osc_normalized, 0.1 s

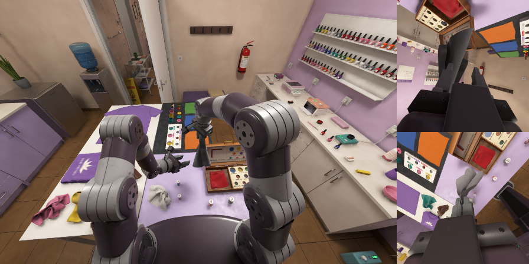R 483 -44 1356, 22 5 -97, -75 -64 -20, 6. L 453 49 1198, 55 -61 -57, 74 67 0, 47. Base. Camera 24 -5 1856, 70 -4 -71, -6 -100 0

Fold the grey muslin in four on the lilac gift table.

[0.001, 0.003, -0.008, -0.001, 0.001, 0.078, 1.00, 0.004, 0.000, -0.007, 0.000, 0.000, 0.000, 0.06, 0.000, 0.000, 0.000]
